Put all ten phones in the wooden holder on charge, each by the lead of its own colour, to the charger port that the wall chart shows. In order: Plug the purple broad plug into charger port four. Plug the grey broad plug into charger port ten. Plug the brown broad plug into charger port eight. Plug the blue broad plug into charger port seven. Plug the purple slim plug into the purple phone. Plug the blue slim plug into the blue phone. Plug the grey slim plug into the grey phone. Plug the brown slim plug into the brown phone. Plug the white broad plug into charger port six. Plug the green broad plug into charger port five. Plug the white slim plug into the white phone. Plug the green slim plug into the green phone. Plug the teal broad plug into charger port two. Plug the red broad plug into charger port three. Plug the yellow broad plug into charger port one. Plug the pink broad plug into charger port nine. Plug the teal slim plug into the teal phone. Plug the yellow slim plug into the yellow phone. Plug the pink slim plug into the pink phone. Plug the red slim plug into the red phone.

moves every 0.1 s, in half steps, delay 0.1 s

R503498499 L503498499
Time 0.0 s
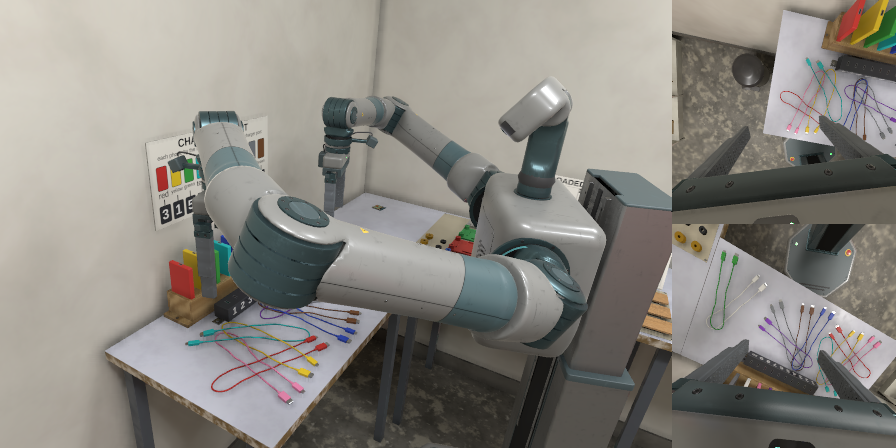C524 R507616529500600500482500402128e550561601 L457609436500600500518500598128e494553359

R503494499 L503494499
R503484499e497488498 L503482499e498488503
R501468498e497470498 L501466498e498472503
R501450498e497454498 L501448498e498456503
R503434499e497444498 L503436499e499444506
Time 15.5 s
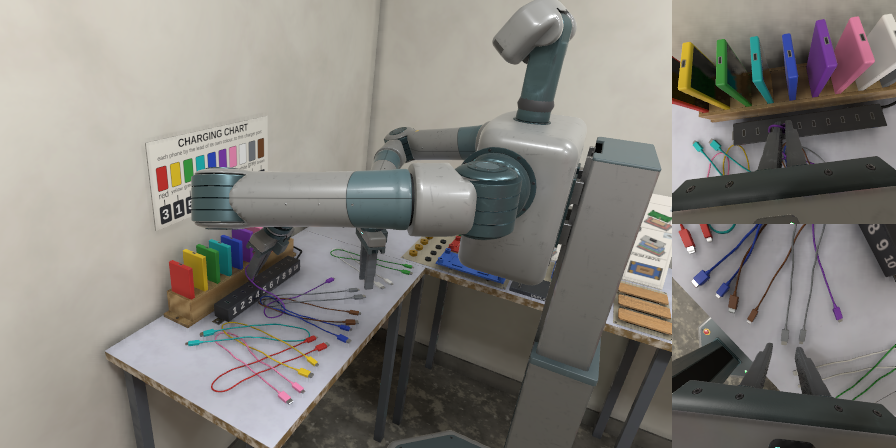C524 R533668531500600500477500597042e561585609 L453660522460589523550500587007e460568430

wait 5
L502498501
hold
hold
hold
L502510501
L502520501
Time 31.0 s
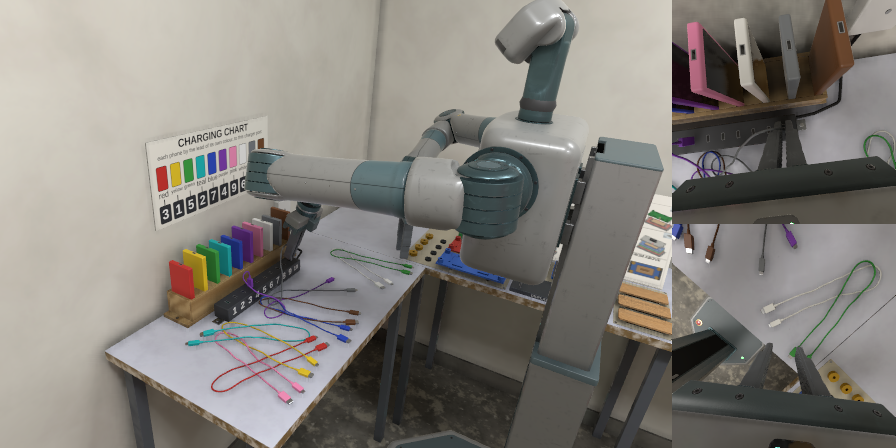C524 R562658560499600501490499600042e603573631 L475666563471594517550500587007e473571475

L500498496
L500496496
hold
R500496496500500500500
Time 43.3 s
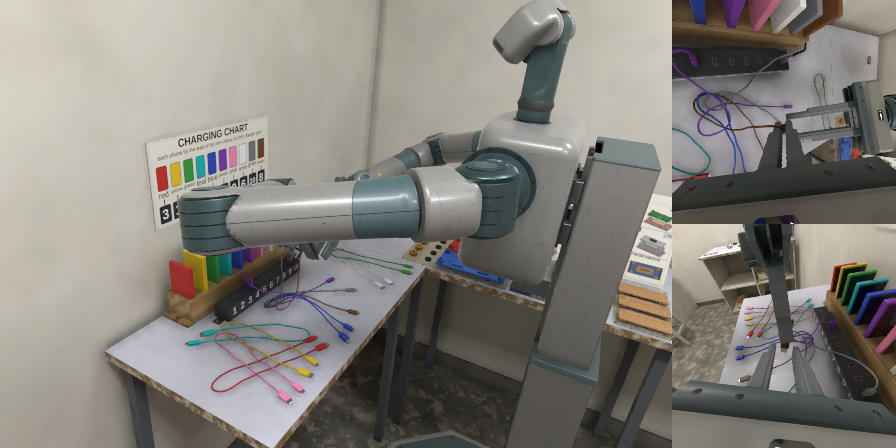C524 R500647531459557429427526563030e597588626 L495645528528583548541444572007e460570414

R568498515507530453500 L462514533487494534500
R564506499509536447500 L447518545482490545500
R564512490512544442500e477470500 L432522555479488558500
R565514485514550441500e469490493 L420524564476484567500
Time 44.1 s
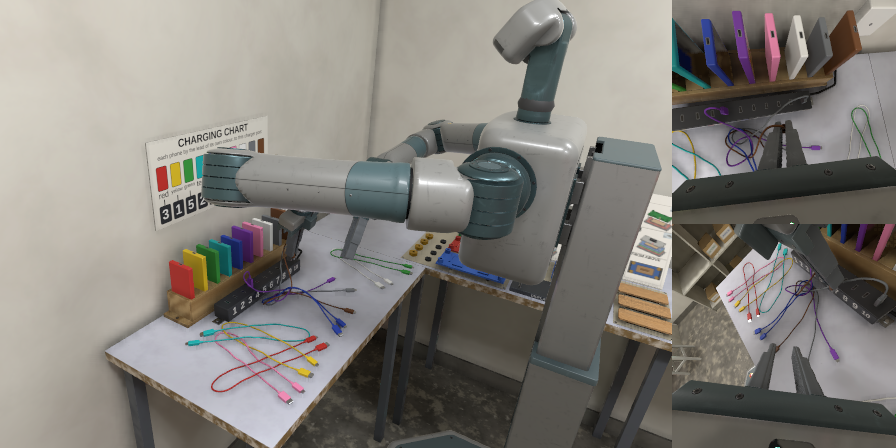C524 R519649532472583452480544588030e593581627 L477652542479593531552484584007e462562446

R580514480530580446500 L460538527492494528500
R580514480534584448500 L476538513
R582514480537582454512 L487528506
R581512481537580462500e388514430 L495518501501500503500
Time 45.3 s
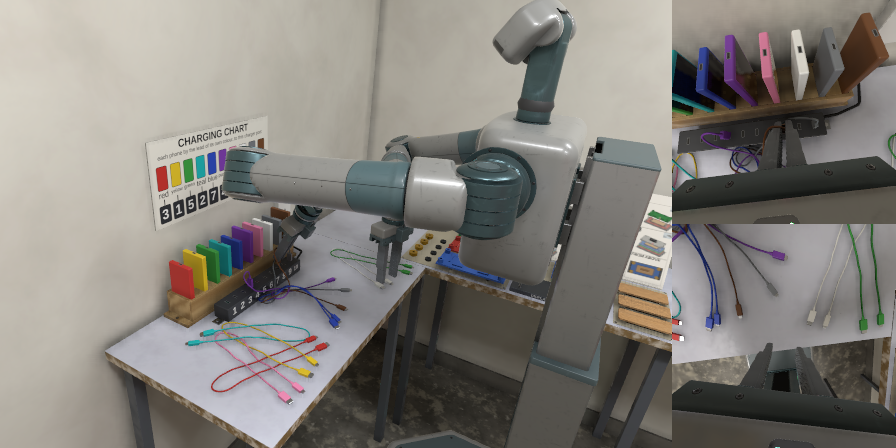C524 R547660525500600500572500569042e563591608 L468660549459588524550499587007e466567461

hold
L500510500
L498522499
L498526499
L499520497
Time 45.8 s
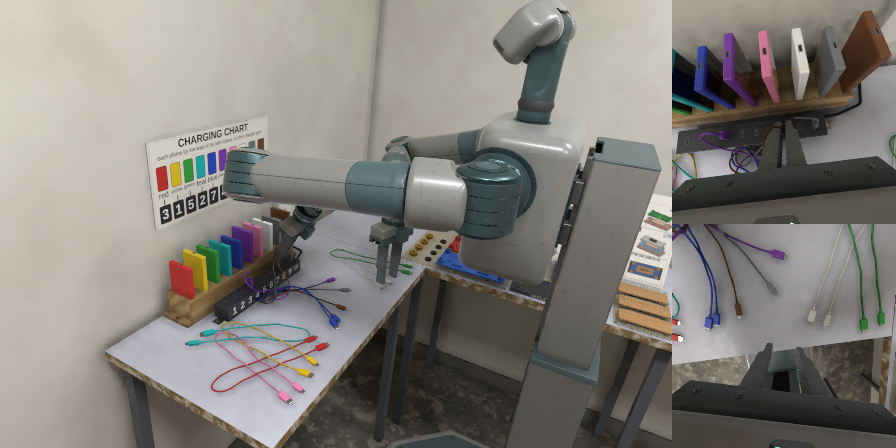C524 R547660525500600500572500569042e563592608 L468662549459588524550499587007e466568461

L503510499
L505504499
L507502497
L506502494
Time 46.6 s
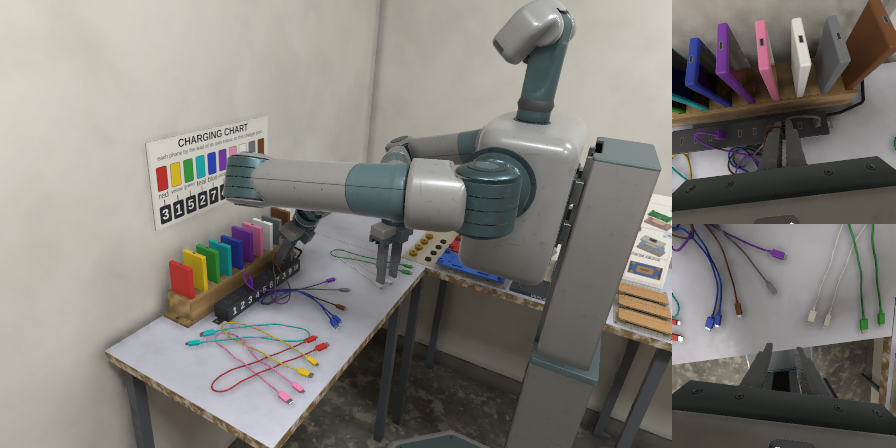C524 R547660525500600500572500569042e563592608 L468664549459588524550499587007e467570461

L498508499483500474500
L499508502487500478500
L500508500492500486500
R501500498
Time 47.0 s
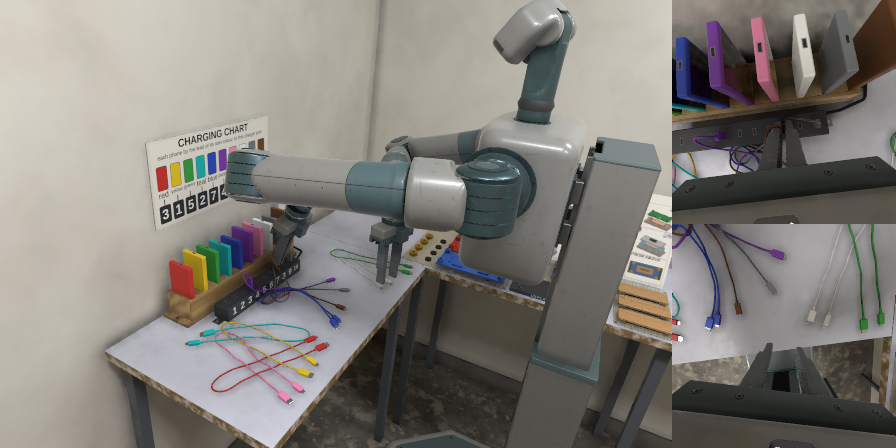C524 R547660525500600500572500569042e563592608 L467665550471594517550500587007e467568462

hold
hold
hold
L501512498
L501520498
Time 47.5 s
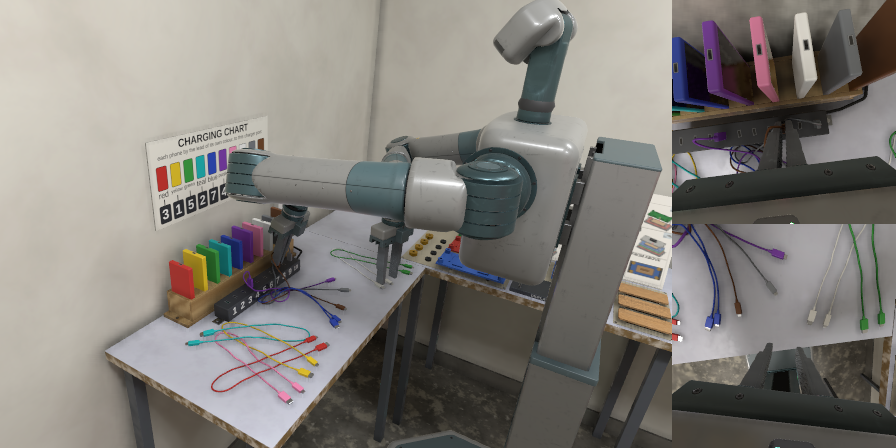C524 R547660525500600500572500569042e563592608 L467665550474595515550500587007e467568463

L501526498
L501530498
L501526498
hold
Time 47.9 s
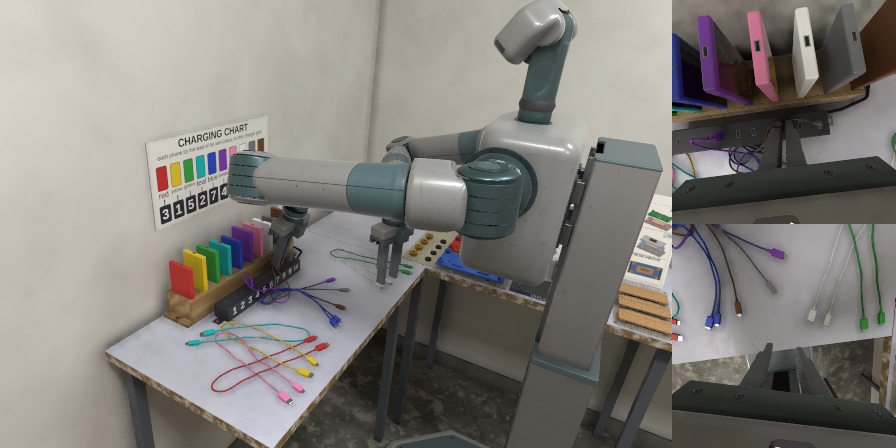C524 R547660525500600500572500569042e563592608 L467666550474595515550500587007e467569463

L501510498e502502504
L501498498
L502496497
hold
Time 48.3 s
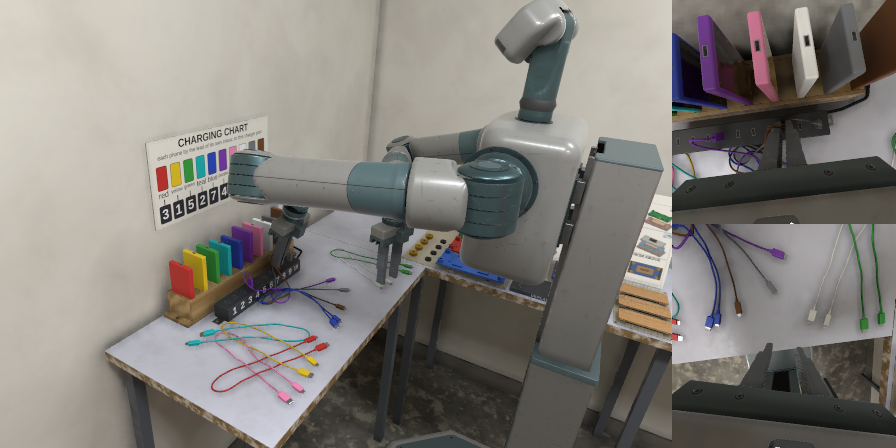C524 R547660525500600500572500569042e563591608 L467666550474595515550500587007e467569463

hold
hold
hold
L501496498
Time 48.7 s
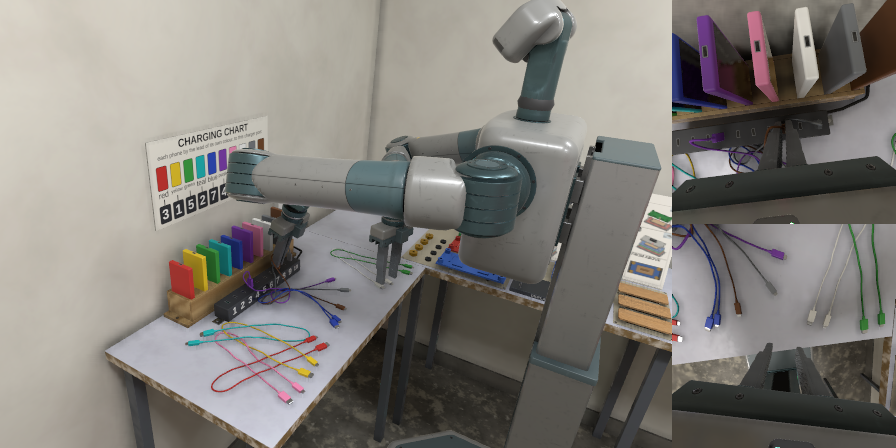C524 R547660525500600500572500569042e563591608 L467666550474595515550500587007e467568463

R501498498500500500488 L501496498500500500511
hold
L501496498
hold
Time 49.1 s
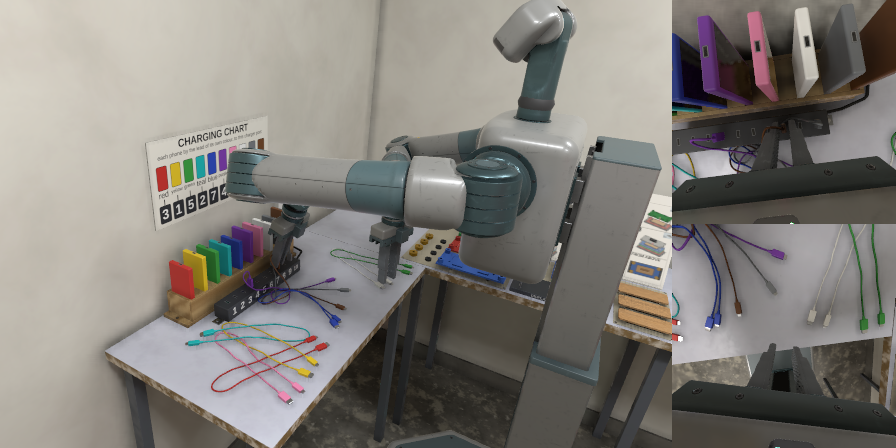C524 R547660525500600500572500569030e563591608 L467666550474595515550499587018e467568463

L502492497
L505480496
L512460491
L522438487
L537416478
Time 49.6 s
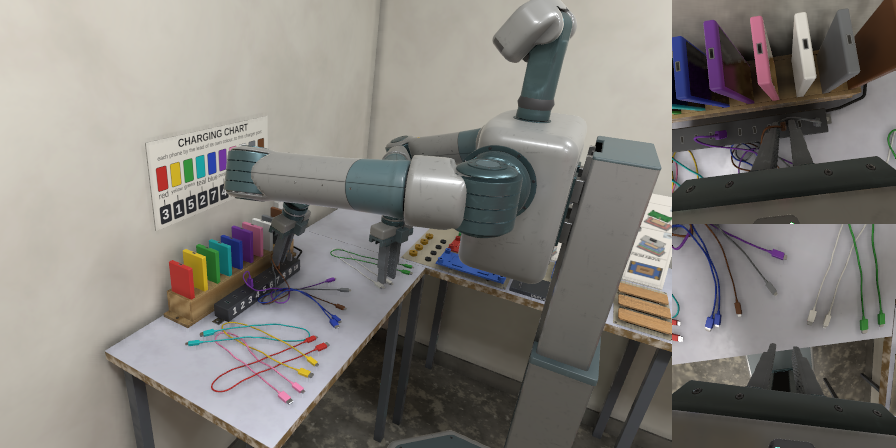C524 R547660525500600500572500569030e563591608 L468663549475596515550499587018e467567462

L556400466
R496500491 L570396449501500498508
R483502478500504500500 L576398431500500496500
R459506456500510500500 L565406408502500492500
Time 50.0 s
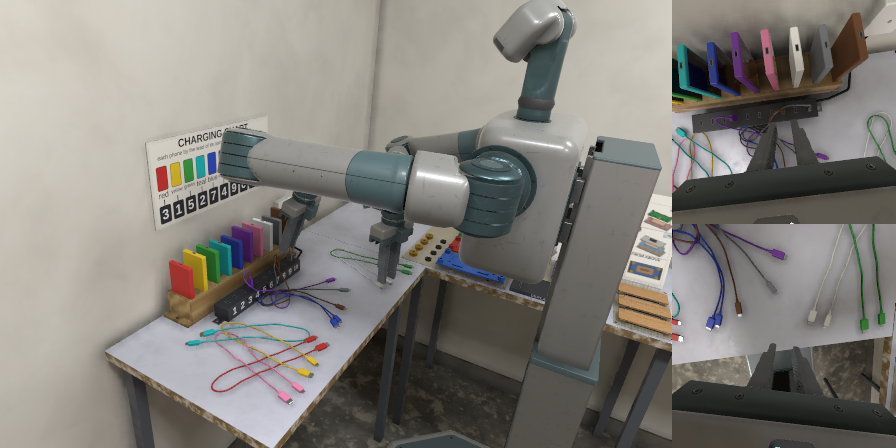C524 R546660525500600500572500569030e563591607 L476648544474595516550499587026e465558459

R429510432500518500500 L543414386507500485500
R406512408500524500500e415520412 L520424365510502480500e470458337
R390514392502528501500e408520393 L504428353513502478500e479468305
R385516384501528503512e412520386 L498430347514502476500e492476285
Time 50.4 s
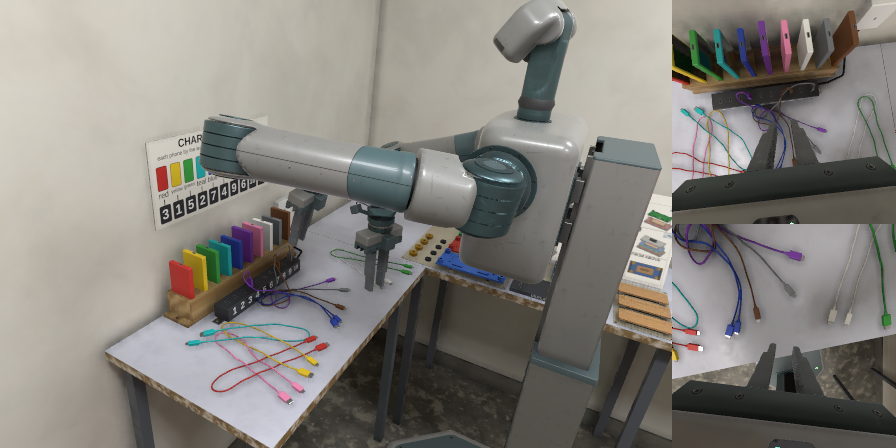C524 R535662515501600500579500562030e554594599 L483635527481596520550492586026e461549442

R389518386499526502500e422520385 L495432345515502474500e507486275
R404520403499522502500 L496434351514502473500
R427524428499516502500 L497438365513502475500
R452520452 L499450390510502480500
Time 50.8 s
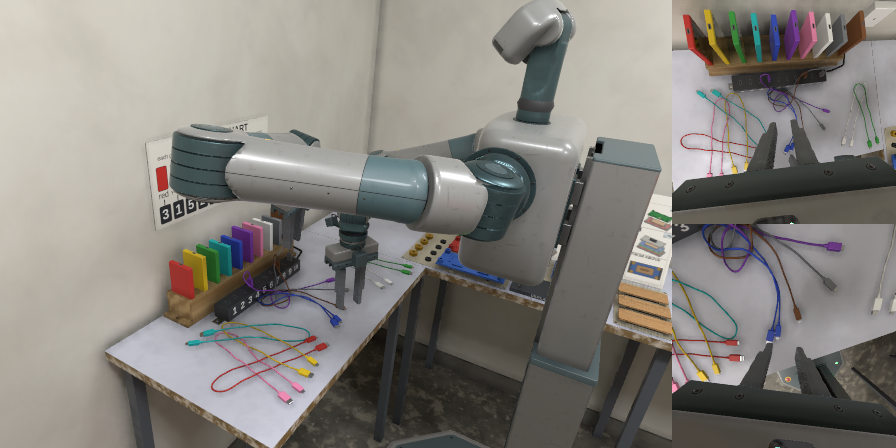C524 R518665498501600500586499551042e541597581 L481624503494596529549478584026e461545408

R475514476498506503500 L500464423507502485500
R491508492 L502478454
hold
hold
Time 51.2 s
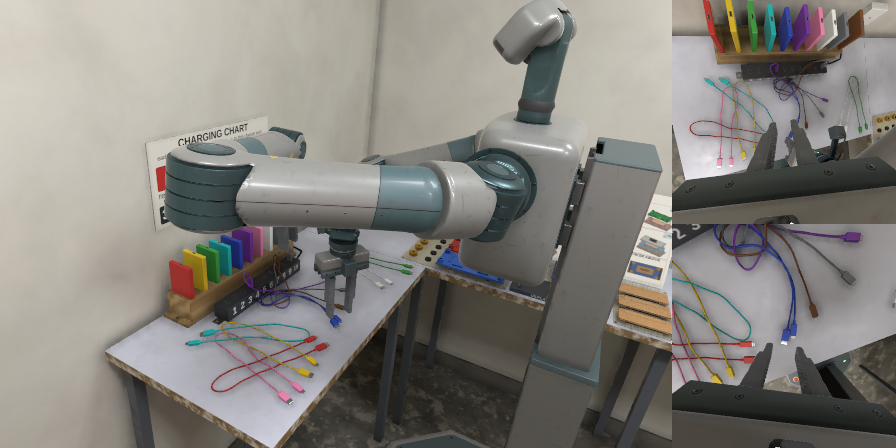C524 R513668493500600500588500547042e538599574 L481618490501595533548471583026e467546386

L504498498500500500500
hold
L503498499
R503498499
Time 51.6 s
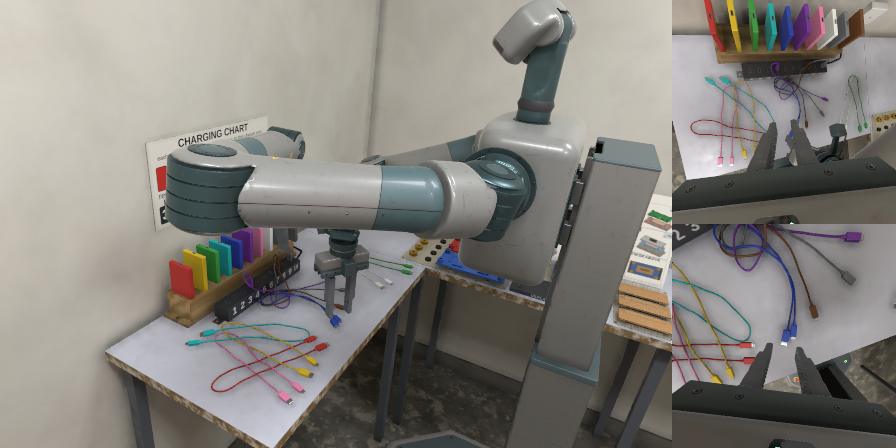C524 R513668493500600500588500547042e538599574 L481618490502595533548471583026e468546384

hold
hold
R503498502 L502498504
hold
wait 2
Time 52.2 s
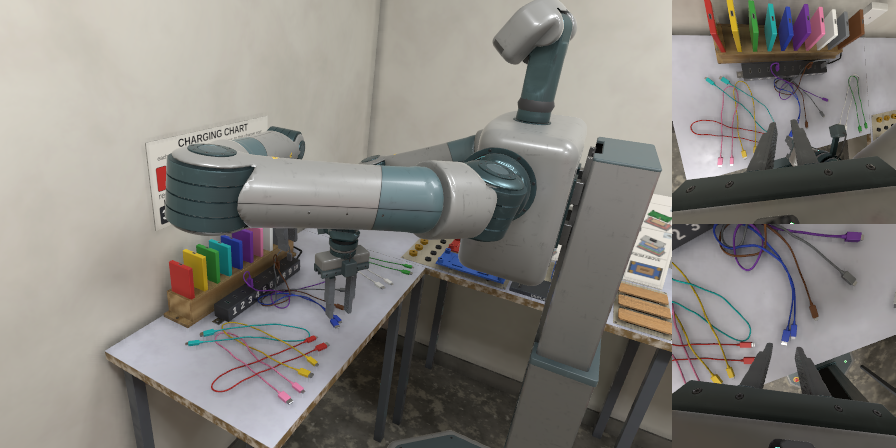C524 R513668493500600500588500547042e538599574 L481618490502595533548471583026e467546385

R503508499500502500483 L504500500501500498500
R505522496502504501500 L507502500502500497500
R506540494502506501500 L509506496505502491500
R507550492500508500500 L512510496509502489500
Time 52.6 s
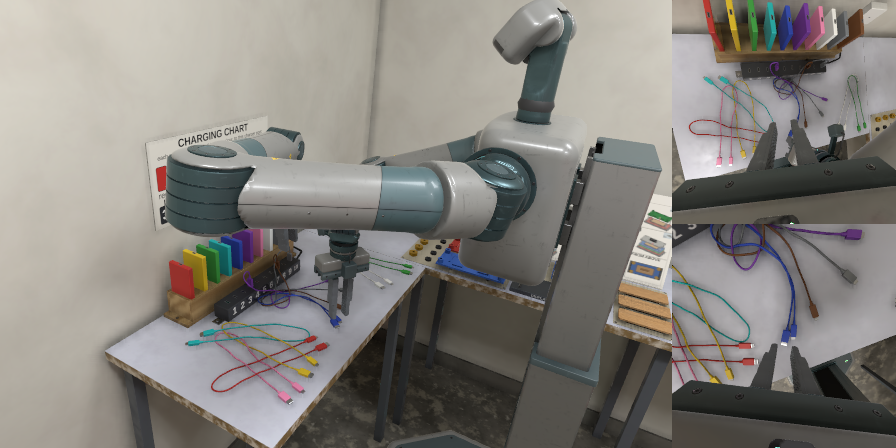C524 R514670493500600500589500546025e539600574 L481619490503594533547470583026e467547384

R506550494500506500500 L515514495510504487500
R504542498 L517516494511504486500
R502528501 L517516494512504484500
R499516506 L517516494512504484500
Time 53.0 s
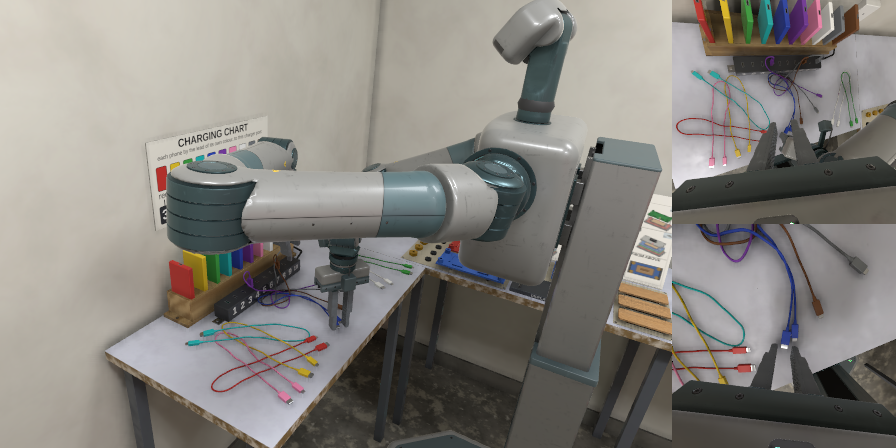C524 R514678492500600500590500544025e540605572 L483621489510592538546462580026e469550380

R497506510 L517516494512504484500
R497502512 L517516494512504484500
R498500511 L517516494512504484500
L516514493512504484500
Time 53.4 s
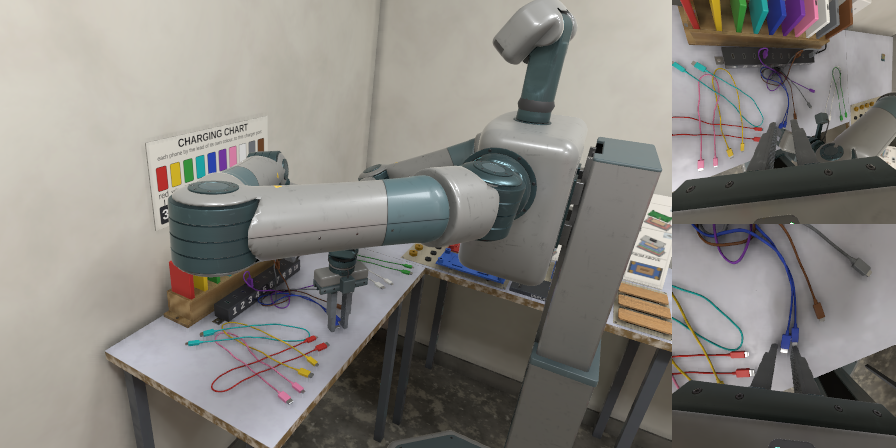C524 R513679493500600500590500544025e541606573 L485624488519588544544453576026e471555375

R501498503 L515512495511504486500
R502498501500500500475 L512510496509502489500
Re500500500 L511506497507502492500e506506490
R502496501
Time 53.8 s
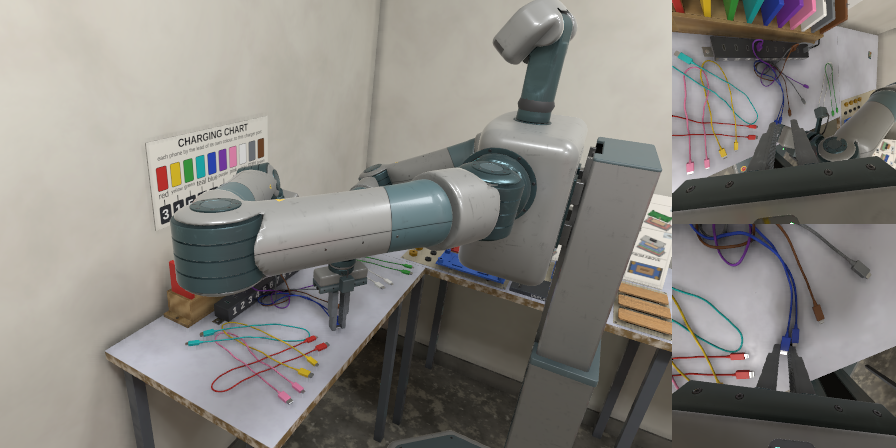C524 R513679494500600500590500544015e541606574 L487626487527583548542445572026e473559371

R502486501
R502472501500498500500
R500452504496492502500 L503500499
R496438511492482505500
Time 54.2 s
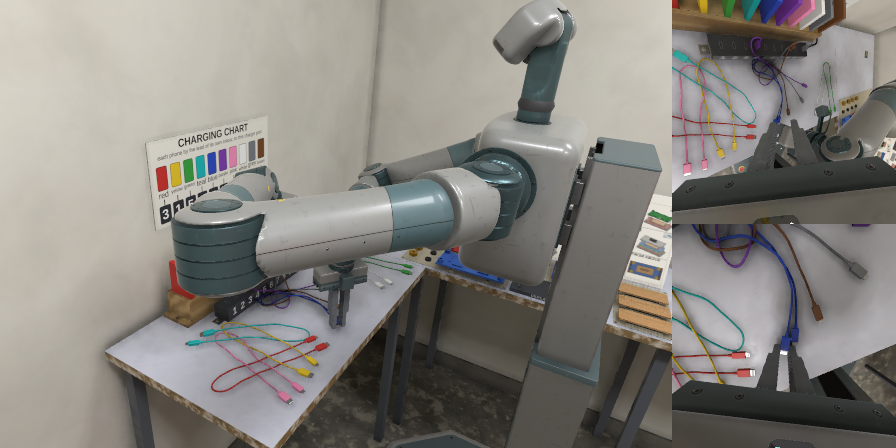C524 R513677494500600500590500544015e541605574 L488626487528583549541444571026e473558370

R489434522486464512500e512452558
R483440532479444520500
R475450541472428527500
R473456545470418534500
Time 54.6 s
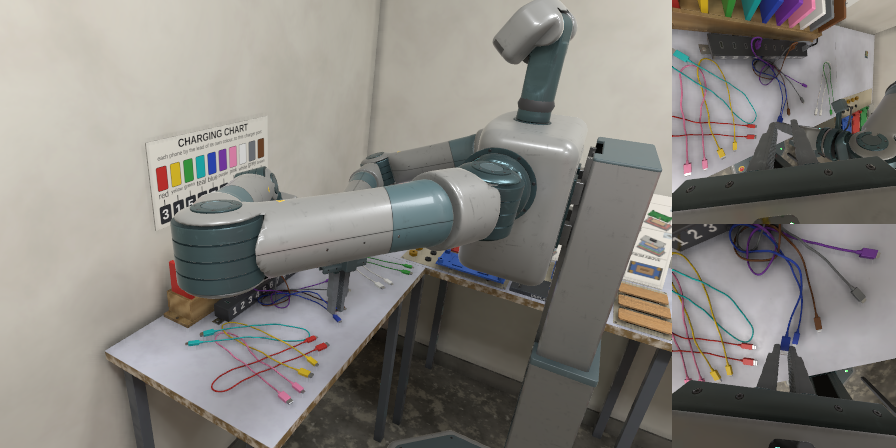C524 R511668497494599492578510561015e542599581 L488627487528582549541443571026e474558370

R471458548472416539500
R471458548473414545500e588472609
R470458550476416551500e594474603
R470456550478418557500e597472595 L505498503
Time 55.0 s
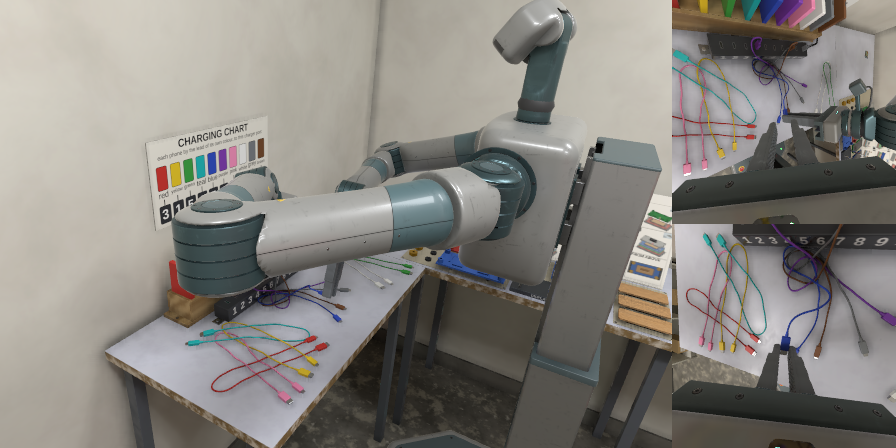C524 R506661505482594471539534586015e553594598 L488627487528583549541444571026e474558370

R471456552480420560500e600480586 L513504517
R472456551482422564500e599484576 L524512538
R472456551486428566500e594486566 L538524565
R473456549489432568500e581478556 L550534588
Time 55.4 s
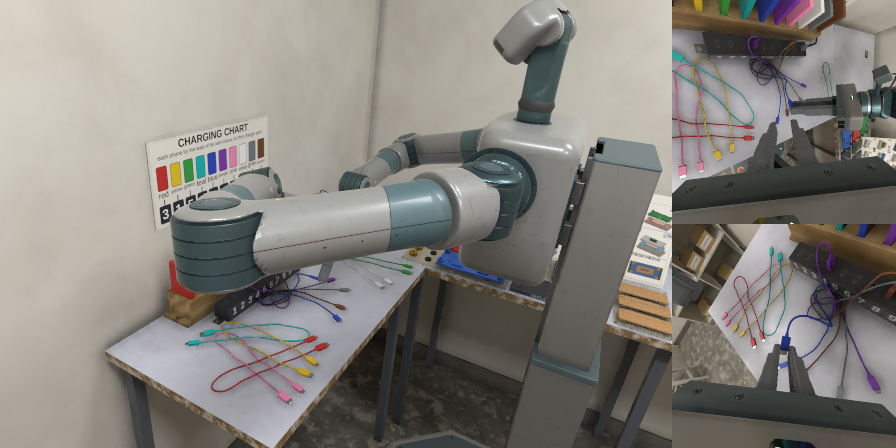C524 R501655512471582451486547587015e569590612 L489628490528583549541444572026e472559372

R474460547492440568500e571480545 L549538593
R474462543493448566500e563488535 L543538587
R477468535493456561500e554506523 L527536575
R476478521496464554500 L510536564
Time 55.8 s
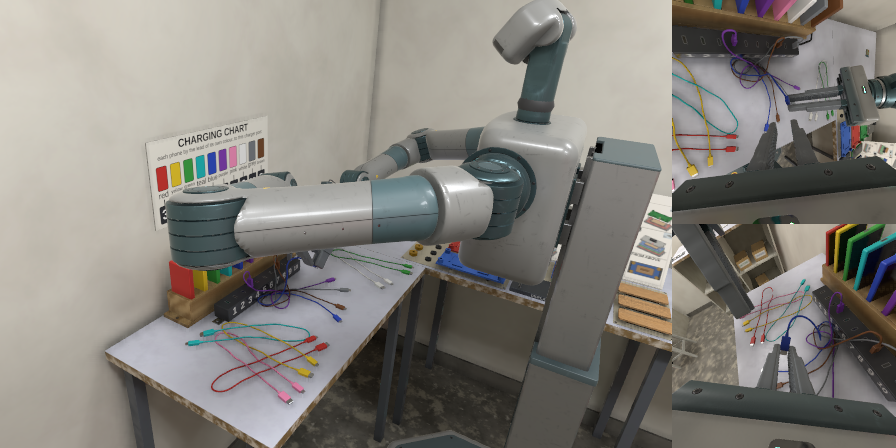C524 R497649520463567436444539573015e580587620 L496634504528583549541444572026e466561387

R477490507498472543500 L496536554
R480500495500482528500 L489532542
R486506489500490516500 L487524529
L492514516
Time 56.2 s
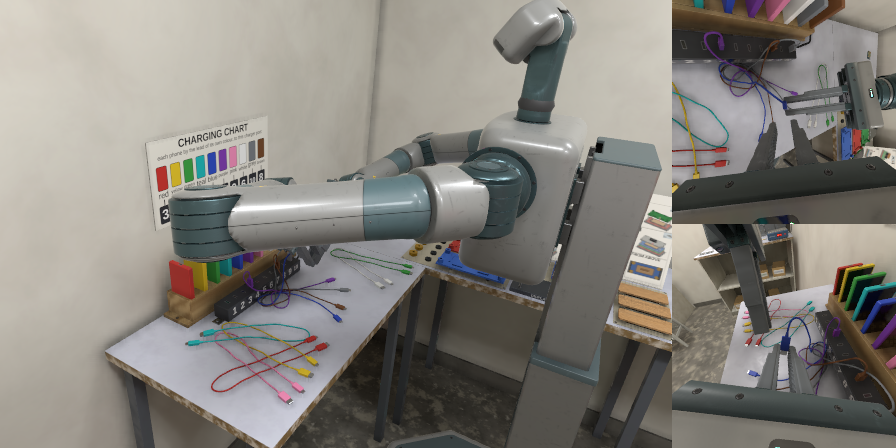C524 R493647521459558429427525563015e585591621 L496640513528583549541444572026e463564397

hold
L501500503
hold
hold
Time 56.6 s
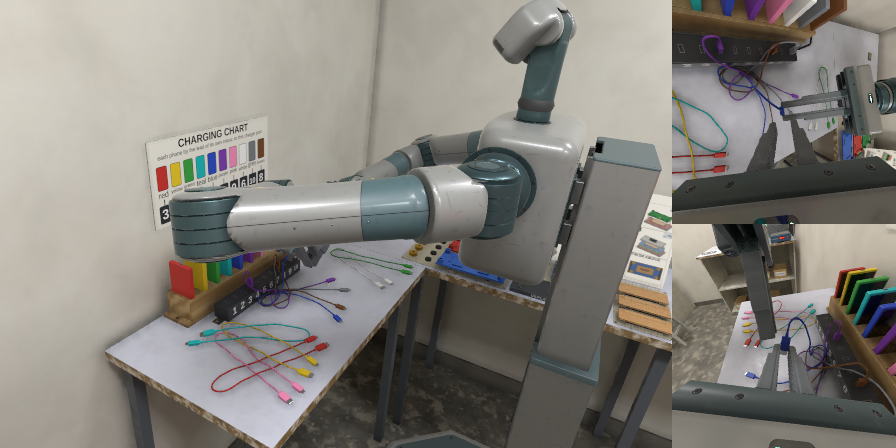C524 R492648520459557429425524562015e585592621 L495641514528583549541444571026e462565400

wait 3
L504498498
hold
R501498498 L502498497
hold
hold
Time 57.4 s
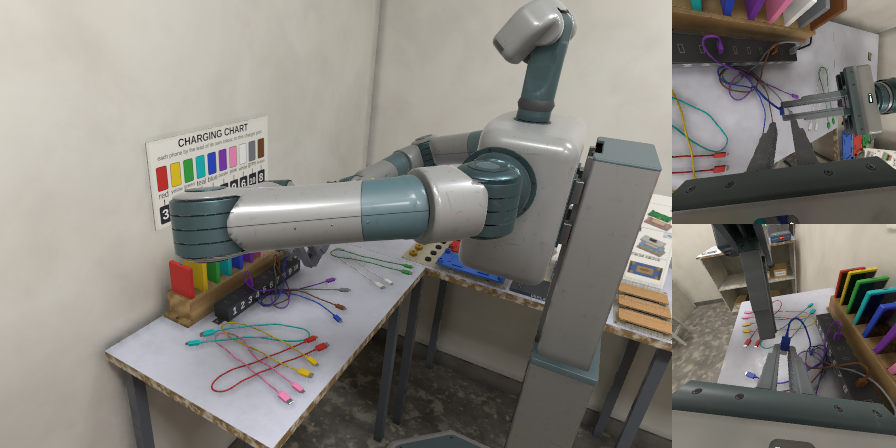C524 R492648520459557429425524562015e585592621 L495641514528583549541444571026e462565399

hold
L500500504
L495504509
L488508516
L484512523
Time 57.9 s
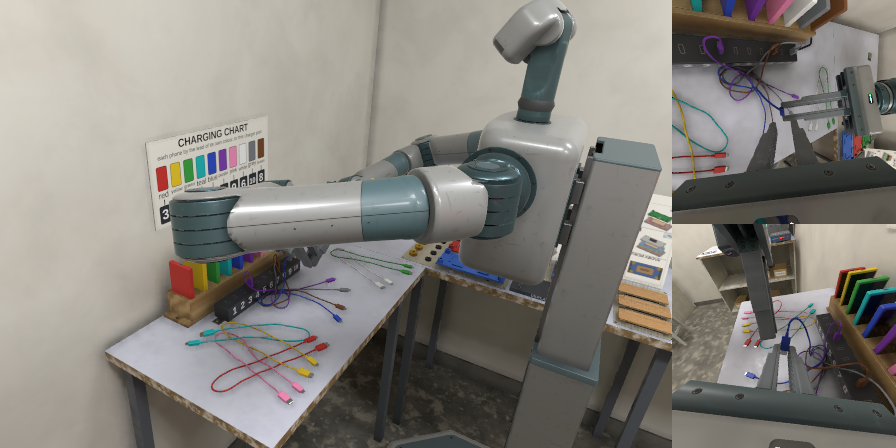C524 R492648520459557429425524562015e585592621 L494641514528583549541444571026e462565400

L480512525
L481512524
L487510518
L493506512
